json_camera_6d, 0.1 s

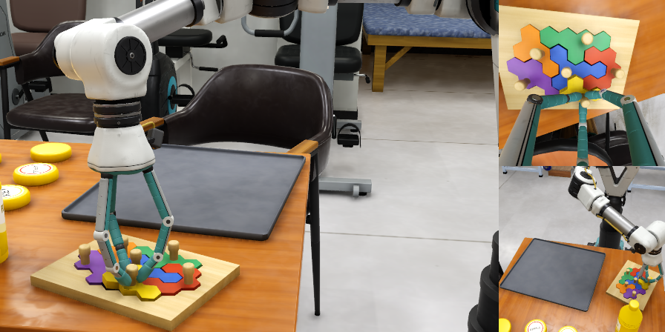R -159 145 931, 4 98 22, 57 16 -81, 7, tips 0 -6 198, 9 7 199, -9 7 200. Camera 478, 1 -95 -32
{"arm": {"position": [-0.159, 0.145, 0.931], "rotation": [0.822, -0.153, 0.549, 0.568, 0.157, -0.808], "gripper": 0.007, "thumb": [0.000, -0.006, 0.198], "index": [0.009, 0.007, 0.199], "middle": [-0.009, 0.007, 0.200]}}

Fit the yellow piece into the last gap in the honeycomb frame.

{"arm": {"position": [-0.160, 0.142, 0.931], "rotation": [0.821, -0.153, 0.549, 0.569, 0.157, -0.807], "gripper": 0.000, "thumb": [0.000, 0.000, 0.196], "index": [-0.009, -0.003, 0.191], "middle": [0.010, -0.002, 0.191]}}
